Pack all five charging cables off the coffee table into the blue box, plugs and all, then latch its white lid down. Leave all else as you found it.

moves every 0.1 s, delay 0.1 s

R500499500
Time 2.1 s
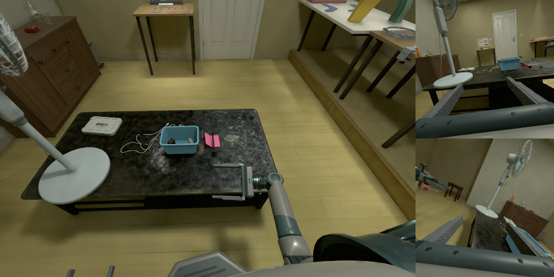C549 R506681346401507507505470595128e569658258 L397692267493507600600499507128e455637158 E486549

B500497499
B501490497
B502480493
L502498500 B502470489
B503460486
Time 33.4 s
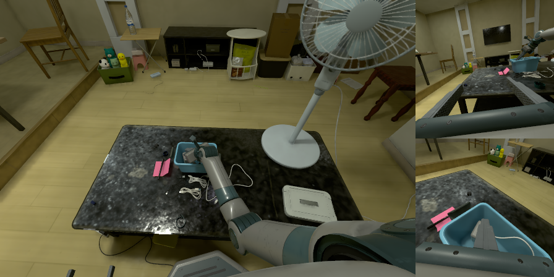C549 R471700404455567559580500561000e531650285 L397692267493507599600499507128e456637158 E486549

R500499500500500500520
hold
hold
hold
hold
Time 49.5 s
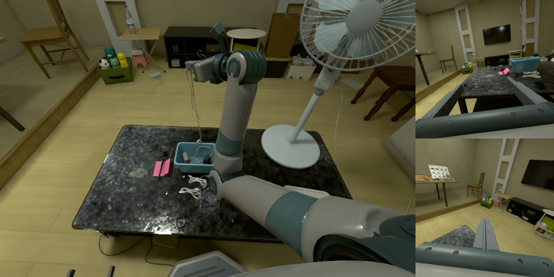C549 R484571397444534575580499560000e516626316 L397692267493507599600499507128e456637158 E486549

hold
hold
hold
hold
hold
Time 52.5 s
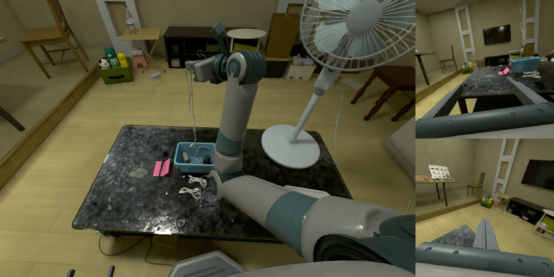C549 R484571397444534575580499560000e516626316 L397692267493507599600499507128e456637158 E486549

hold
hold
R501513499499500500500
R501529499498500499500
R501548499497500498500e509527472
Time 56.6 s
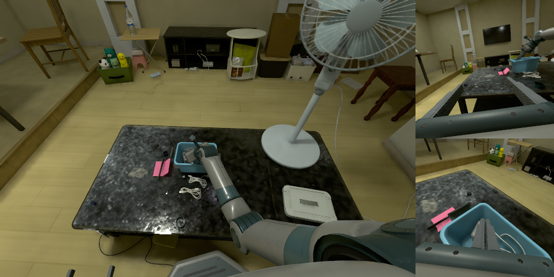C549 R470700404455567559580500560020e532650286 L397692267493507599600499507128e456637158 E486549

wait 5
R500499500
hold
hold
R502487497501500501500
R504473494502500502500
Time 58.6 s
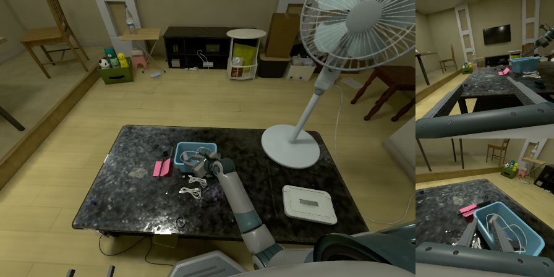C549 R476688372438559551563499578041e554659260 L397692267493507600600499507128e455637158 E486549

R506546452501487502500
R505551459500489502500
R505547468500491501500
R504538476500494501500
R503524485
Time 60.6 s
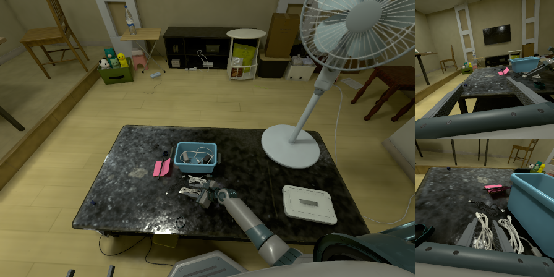C549 R473724355428557539547500588041e563658260 L397692267493507600600499507128e455637158 E486549

R500502500500500500460
hold
hold
hold
hold
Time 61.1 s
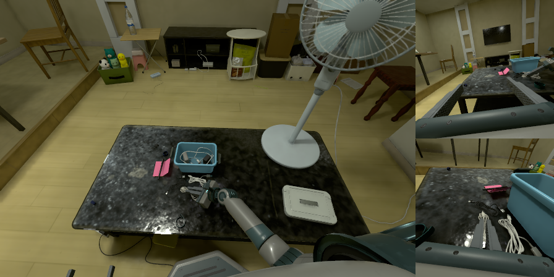C549 R473724355427557539547500588008e564658261 L397692268493507600600499507128e455637158 E486549

hold
R503489498
R506474497
R510458495
R512448494
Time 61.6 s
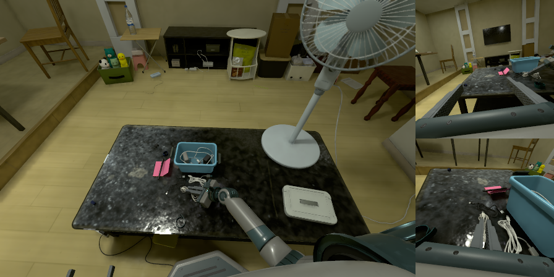C549 R474718354428557539547500588007e565659257 L397692267493507600600499507128e455637158 E486549

R513444493500501500500
R512443494
R509442498500502501500e506499491
R504441504500503501500e499500498
R495442515500504501500e486501508
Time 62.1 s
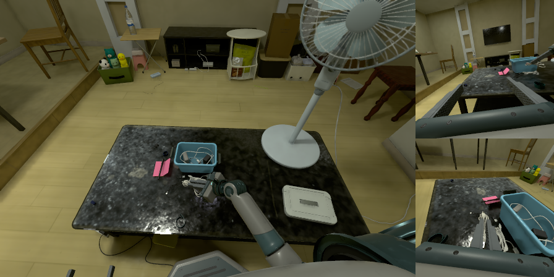C549 R479695353428557540549500587007e568659252 L397692267493507600600499507128e455637158 E486549

R487445527500506500500e472502519
R485455541500507500500e467500532
R488465553500507500500
R494476560500506500500
R498483563500505500500
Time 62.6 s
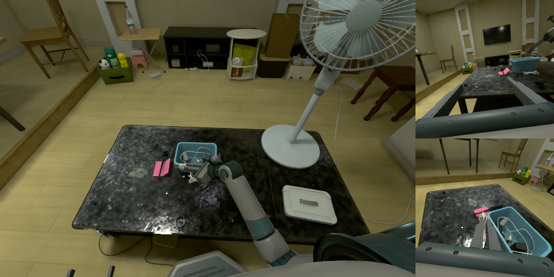C549 R474677369432557546556501583008e557658264 L397692267493507599600499507128e455637158 E486549

R501488563500505500500
R502490562501505500500e488488550
R503492556501504500500
R503494546501504499500
R503495529
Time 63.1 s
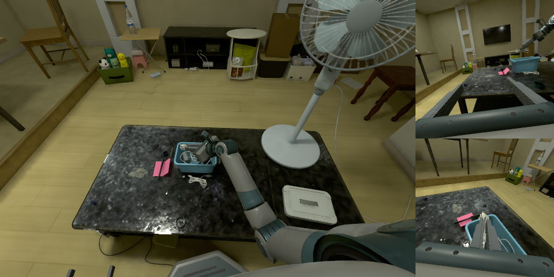C549 R475674393434557549560500580008e552654284 L397692267493507599600499507128e455637158 E486549

hold
R501498504500501500500
hold
hold
hold
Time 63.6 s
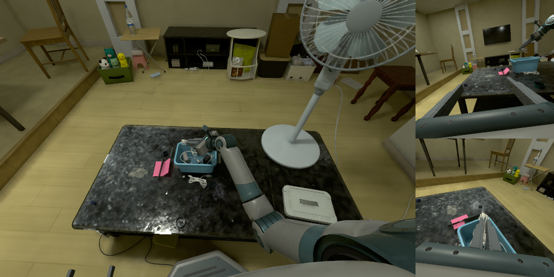C549 R475673397435557550561500579008e551653287 L397692267493507599600499507128e455637158 E486549

hold
hold
R501512499499500499500
R501526499499500498500
R501538499498500497500
R500542499497501496500
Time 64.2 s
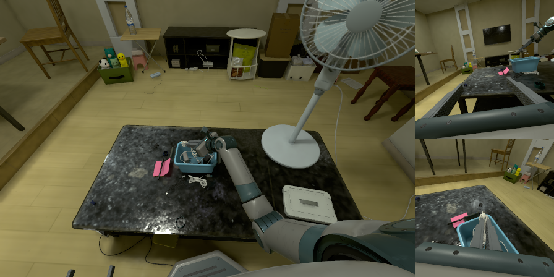C549 R475680397436559549561500579008e551653286 L397692267493507599600499507128e455637158 E486549

R500541500497501495500
R500540500496501495500e497498505
R500537500497500495500e498497507
R501533499497500496528
R501523499498500497500
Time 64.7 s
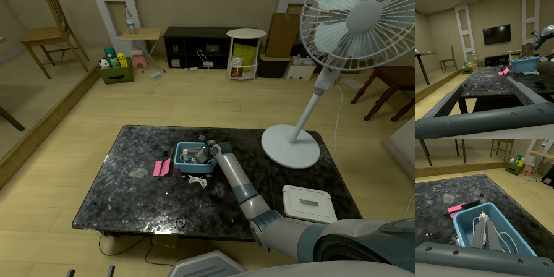C549 R475697397440565547561500579026e549652288 L397692267493507599600499507128e455637158 E486549

hold
hold
hold
hold
R503487498501500501500
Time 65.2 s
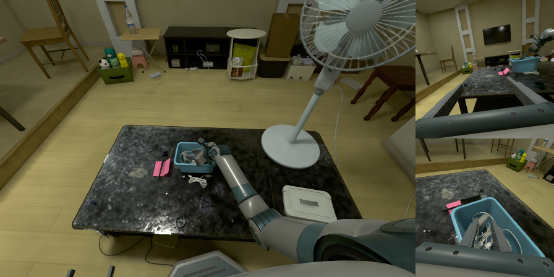C549 R475700397441567546562500579036e548652288 L397692267493507599600499507128e455637158 E486549

R505475496501500502500
R508461493502500503500
R510454490503500504500
R511455484503499504500
R511461475503498504508e519507480
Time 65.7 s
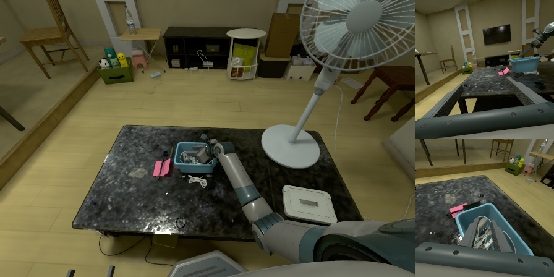C549 R478686394439563548562500579036e552654284 L397692267493507600600499507128e455637158 E486549

R509475460503496504500e523510469
R509488448502495504506e526511459
R507506443502494503500e525511452
R507521446502495503500e524508453
R505539458501496502500
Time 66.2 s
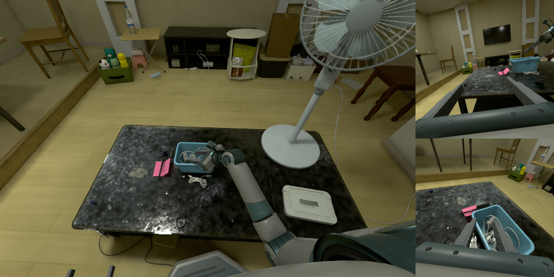C549 R481682375434559546557500582049e561658268 L397692267493507600600499507128e455637158 E486549

R503551471501497502500
R502558483
R502559491
R502552495
R502542497
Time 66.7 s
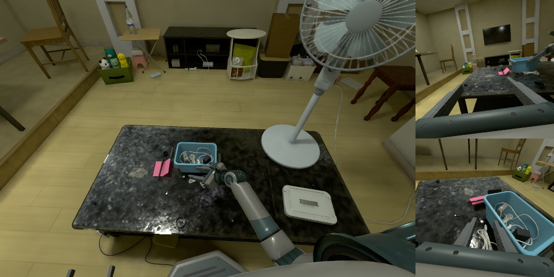C549 R482704367431557545555500584049e564658261 L397692267493507599600499507128e455637158 E486549

R501526498
hold
R500503499
hold
hold
R501508502
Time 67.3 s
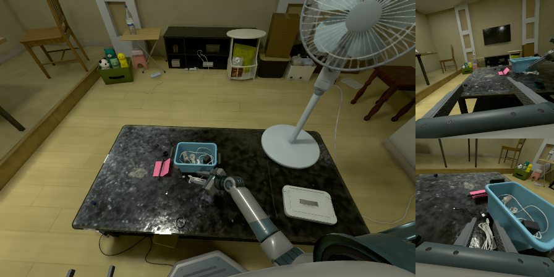C549 R482711367431557545555500584049e564658261 L397692267493507600600499507128e455637158 E486549

R501516504e503499510
R501524507
R501526507
R501523507
R501519505
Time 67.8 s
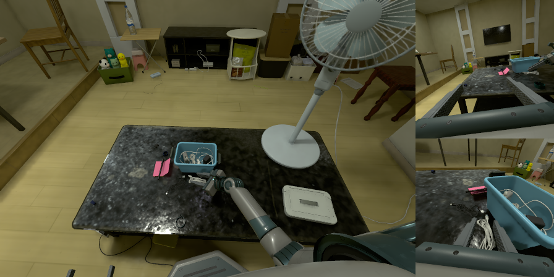C549 R482720369431557545555500584049e564658266 L397692267493507599600499507128e455637158 E486549

R501515504
R501513504
R501509502
hold
R500502500500499500460
